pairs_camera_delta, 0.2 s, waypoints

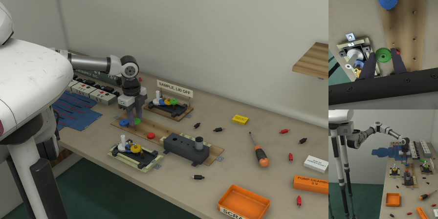R -110 40 1426, 7 85 53, 60 -46 66, 33. Camera 892, -6 -84 -55

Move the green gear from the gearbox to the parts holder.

position x=-9 y=-17 z=+60 rotation rx=+0.5 ry=+0.7 rz=+0.2 grip=-2
